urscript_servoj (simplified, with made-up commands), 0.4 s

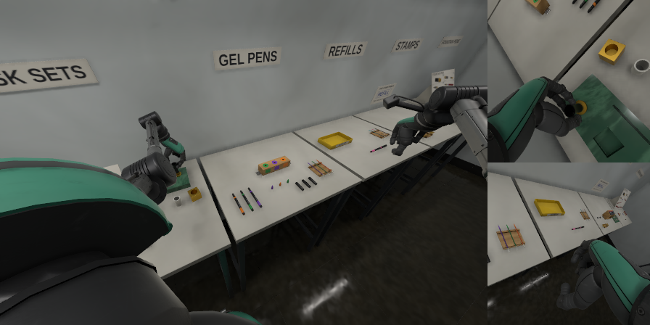R joints 81 -5 -21 26 14 -68 9, 728 -91 267, 0 -1 -100, 100 9 -1, 26, tips 16 19 107, 16 76 108, 6 43 75, -10 40 66, -22 39 60. L joints 49 37 51 42 -2 -99 -98, 376 670 93, -27 23 -93, -72 60 36, 17, tips 22 -30 124, 25 -65 126, 4 -59 124, -10 -43 56, -22 -42 51. Torso joints 361. Base. Head 35 38. Camera 84 51 580, 63 45 -63, 57 -82 -2
right: servoj([1.4163, -0.0886, -0.3648, 0.4592, 0.2462, -1.1884, 0.1623])
right: rq_move(185)
right: set_thumb([0.016, 0.019, 0.107])
right: set_index([0.016, 0.076, 0.108])
right: set_middle([0.006, 0.043, 0.075])
right: set_ring([-0.010, 0.040, 0.066])
right: set_little([-0.022, 0.039, 0.060])
left: servoj([0.8566, 0.6518, 0.8840, 0.7333, -0.0363, -1.7359, -1.7078])
left: rq_move(209)
left: set_thumb([0.022, -0.030, 0.124])
left: set_index([0.025, -0.065, 0.126])
left: set_middle([0.004, -0.059, 0.124])
left: set_ring([-0.010, -0.043, 0.056])
left: set_little([-0.022, -0.042, 0.051])
set_torso([0.361])
set_base([0.000, 0.000, 0.0000])
set_head([0.6112, 0.6559])

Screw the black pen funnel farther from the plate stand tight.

right: servoj([1.4193, -0.0907, -0.3652, 0.4531, 0.2457, -1.1859, 0.1626])
right: rq_move(184)
right: set_thumb([0.016, 0.018, 0.107])
right: set_middle([0.006, 0.043, 0.074])
right: set_little([-0.021, 0.039, 0.060])
left: servoj([0.8581, 0.6508, 0.8834, 0.7308, -0.0380, -1.7410, -1.7019])
left: rq_move(165)
left: set_thumb([0.016, -0.023, 0.124])
left: set_index([0.024, -0.071, 0.126])
left: set_middle([0.006, -0.072, 0.125])
left: set_ring([-0.010, -0.040, 0.062])
left: set_little([-0.021, -0.039, 0.055])
set_base([0.000, 0.000, -0.0001])
set_head([0.6112, 0.6549])
